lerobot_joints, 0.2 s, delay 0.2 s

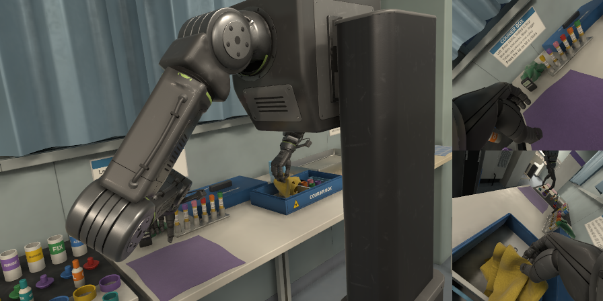R joints 63 45 -108 29 148 -70 -123, 496 -429 89, 0 -7 -100, 4 100 -7, 1, tips 13 36 102, 19 49 105, 4 50 104, -10 46 102, -23 47 92. L joints 2 44 -44 118 -5 -57 57, 416 168 104, 14 -1 -99, -98 10 -14, 45, tips 12 -11 105, 18 -68 105, 3 -69 105, -10 -69 102, -24 -70 92. Torso joints 882. Base. Camera -352 564 473, 76 -63 -19, -65 -75 -10
{"right_j1.pos": 63.1, "right_j2.pos": 44.5, "right_j3.pos": -107.8, "right_j4.pos": 29.5, "right_j5.pos": 148.1, "right_j6.pos": -70.1, "right_j7.pos": -122.8, "right_grip.pos": 1, "right_thumb_x.pos": 13.1, "right_thumb_y.pos": 36.2, "right_thumb_z.pos": 102.4, "right_index_x.pos": 18.5, "right_index_y.pos": 49.1, "right_index_z.pos": 104.8, "right_middle_x.pos": 3.9, "right_middle_y.pos": 49.9, "right_middle_z.pos": 104.1, "right_ring_x.pos": -10.2, "right_ring_y.pos": 46.2, "right_ring_z.pos": 101.9, "right_little_x.pos": -22.9, "right_little_y.pos": 47.2, "right_little_z.pos": 91.7, "left_j1.pos": 2.3, "left_j2.pos": 43.9, "left_j3.pos": -44.5, "left_j4.pos": 118.4, "left_j5.pos": -5.1, "left_j6.pos": -57.0, "left_j7.pos": 57.0, "left_grip.pos": 56, "left_thumb_x.pos": 12.1, "left_thumb_y.pos": -10.5, "left_thumb_z.pos": 104.5, "left_index_x.pos": 17.7, "left_index_y.pos": -68.5, "left_index_z.pos": 105.4, "left_middle_x.pos": 3.0, "left_middle_y.pos": -68.7, "left_middle_z.pos": 105.2, "left_ring_x.pos": -10.3, "left_ring_y.pos": -68.8, "left_ring_z.pos": 101.8, "left_little_x.pos": -23.6, "left_little_y.pos": -70.1, "left_little_z.pos": 92.0, "t1.pos": 882.3, "forward.pos": 0.0, "left.pos": 0.0, "turn_left.pos": 0.0}

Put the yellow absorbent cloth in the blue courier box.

{"right_j1.pos": 59.9, "right_j2.pos": 44.0, "right_j3.pos": -102.3, "right_j4.pos": 38.7, "right_j5.pos": 137.0, "right_j6.pos": -59.6, "right_j7.pos": -114.2, "right_grip.pos": 0, "right_thumb_x.pos": 14.9, "right_thumb_y.pos": 49.4, "right_thumb_z.pos": 96.2, "right_index_x.pos": 17.4, "right_index_y.pos": 38.9, "right_index_z.pos": 100.9, "right_middle_x.pos": 3.6, "right_middle_y.pos": 46.9, "right_middle_z.pos": 102.9, "right_ring_x.pos": -10.2, "right_ring_y.pos": 45.2, "right_ring_z.pos": 101.9, "right_little_x.pos": -22.9, "right_little_y.pos": 47.2, "right_little_z.pos": 91.7, "left_j1.pos": 2.3, "left_j2.pos": 43.9, "left_j3.pos": -44.5, "left_j4.pos": 118.4, "left_j5.pos": -5.0, "left_j6.pos": -57.0, "left_j7.pos": 57.0, "left_grip.pos": 57, "left_thumb_x.pos": 12.2, "left_thumb_y.pos": -10.3, "left_thumb_z.pos": 104.5, "left_index_x.pos": 17.7, "left_index_y.pos": -67.9, "left_index_z.pos": 105.4, "left_middle_x.pos": 3.0, "left_middle_y.pos": -68.9, "left_middle_z.pos": 105.2, "left_ring_x.pos": -10.3, "left_ring_y.pos": -68.9, "left_ring_z.pos": 101.8, "left_little_x.pos": -23.5, "left_little_y.pos": -70.1, "left_little_z.pos": 92.0, "t1.pos": 882.3, "forward.pos": 0.0, "left.pos": 0.0, "turn_left.pos": 0.0}
